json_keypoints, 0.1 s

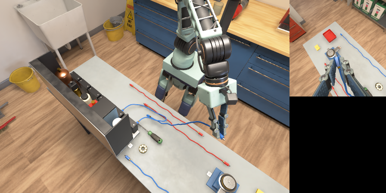R 456 395 433, 21 48 -85, 91 -42 -1, 13. Base. Camera 791 365 976, -42 -39 -82, -66 75 -2
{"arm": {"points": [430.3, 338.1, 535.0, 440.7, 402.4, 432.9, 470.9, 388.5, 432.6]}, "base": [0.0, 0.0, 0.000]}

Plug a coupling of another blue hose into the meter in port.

{"arm": {"points": [434.9, 347.1, 582.4, 460.1, 409.5, 482.5, 477.2, 399.2, 482.4]}}
